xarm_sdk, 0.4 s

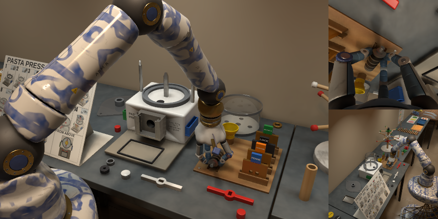R 478 -318 38, 12 -2 -99, 24 97 1, 16, tips 0 -35 145, 5 4 146, -5 4 145. Base. Camera -327 -366 654, 85 20 -48, 22 -98 -2
arm.set_servo_cartesian([477.9, -317.8, 37.5, 179.5, 7.0, 165.9])
arm.set_gripper_position(94)
arm.move_thumb(0.0, -34.7, 145.5)
arm.move_index(4.5, 4.4, 145.8)
arm.move_middle(-5.1, 4.2, 144.9)
base.move(0.0, 0.0, 0.0)

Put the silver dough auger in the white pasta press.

arm.set_servo_cartesian([475.2, -305.5, 59.9, 178.0, 7.3, 165.8])
arm.set_gripper_position(173)
arm.move_thumb(0.0, -6.5, 133.9)
arm.move_index(-27.2, -15.6, 114.1)
arm.move_middle(25.1, -14.6, 115.0)
